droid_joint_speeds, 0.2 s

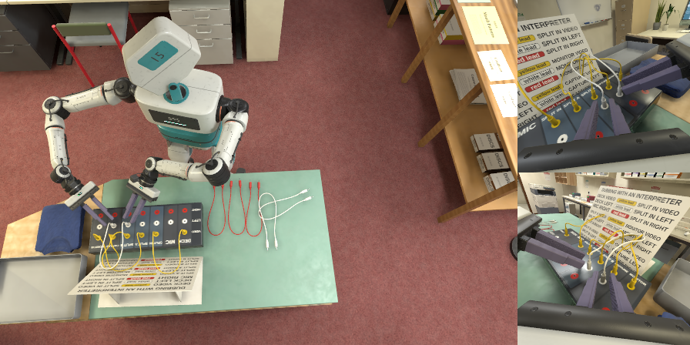R joints 72 67 -77 97 -53 37 -52, 572 -199 97, 46 74 -48, 85 -53 0, 26. L joints 104 3 -113 106 -147 69 107, 541 -114 95, 81 -30 -50, -34 -94 0, 26. Torso joints 356. Base. Camera 779 458 1507, -37 -6 -93, -21 98 2

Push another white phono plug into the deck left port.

[0.20, 0.25, 0.13, 0.11, 0.07, 0.31, 0.14, 0.80, 0.32, 0.13, 0.24, 0.35, 0.35, 0.19, -0.08, 0.80, -0.002, 0.000, 0.000, 0.00]
